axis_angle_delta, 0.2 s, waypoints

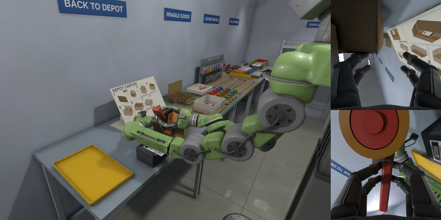R 545 175 217, 97 24 -10, -22 56 -80, 15, tips 19 -12 146, 18 19 146, -18 15 146, -18 -16 146. L 702 80 129, 36 -92 -14, 93 36 -1, 77, tips 19 46 147, 18 -47 147, -18 -46 146, -18 46 146. Base. Camera 33 792 614, 57 -71 -41, -77 -63 3

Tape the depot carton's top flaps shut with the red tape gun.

right position: 1.2 -2.9 1.9; rotation: 0.91 0.40 -0.07 7.8; gripper: 0.0; thumb: -0.1 2.6 -1.5; index: 0.0 -4.4 -2.7; middle: 0.0 -3.9 -2.5; ring: 0.0 4.0 -2.6
left position: 0.0 0.0 -0.6; rotation: 0.87 -0.47 -0.15 1.0; gripper: 6.2; index: 0.0 0.6 0.0; middle: 0.0 0.0 0.0; ring: 0.0 0.1 0.0
base: 0.0 0.0 0.0
